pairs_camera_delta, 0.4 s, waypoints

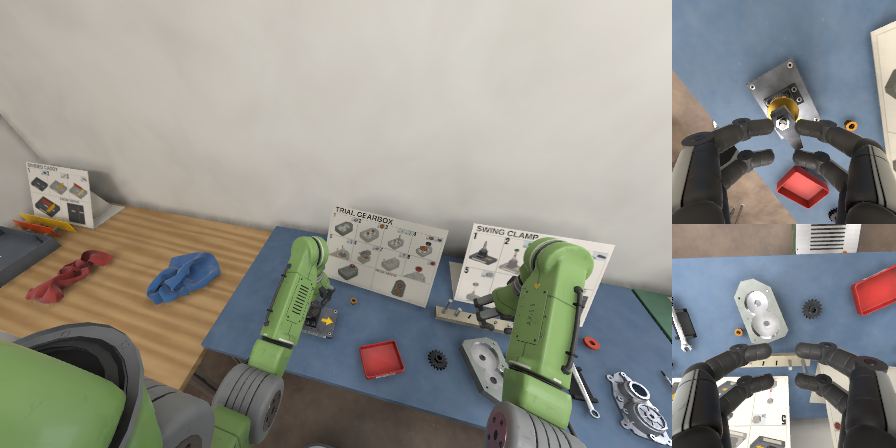R 408 255 613, 0 74 67, -97 -16 18, 22, tips 18 -19 131, 18 19 130, -18 19 130, -18 -19 131. L -66 257 762, 0 74 67, 70 -48 53, 19, tips 18 18 130, 18 -18 130, -18 -18 130, -18 18 130. Base. Camera 832, 0 -74 -67

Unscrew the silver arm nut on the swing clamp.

R: position x=+0 y=+0 z=-1 rotation rx=+0.0 ry=+0.0 rz=+0.0 thumb thumb_x=+0 thumb_y=+0 thumb_z=+0 index index_x=+0 index_y=+0 index_z=+0 middle middle_x=+0 middle_y=+0 middle_z=+0 ring ring_x=+0 ring_y=+0 ring_z=+0 | L: position x=+0 y=+3 z=+2 rotation rx=+0.2 ry=+0.1 rz=+0.0 grip=-2 thumb thumb_x=+0 thumb_y=-3 thumb_z=+0 index index_x=+0 index_y=+2 index_z=+0 middle middle_x=+0 middle_y=+2 middle_z=+0 ring ring_x=+0 ring_y=-2 ring_z=+0 | base forward=+0 left=+0 turn_left=+0.0
